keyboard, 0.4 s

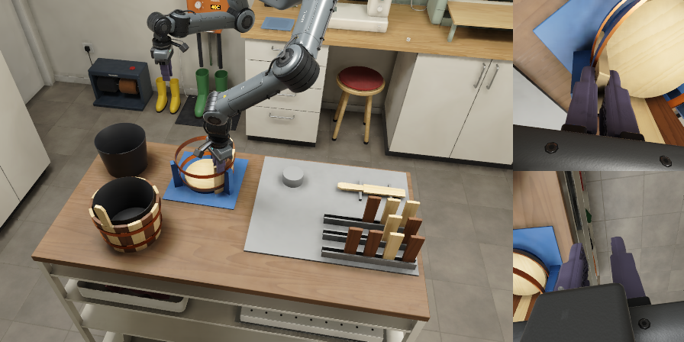R -341 875 1445, 0 100 0, 9 0 100, 25. L -123 1008 1065, -6 99 8, -57 -10 82, 10. Base. Camera 1155, 1 69 72, 100 -1 0

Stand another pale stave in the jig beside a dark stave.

L> z20
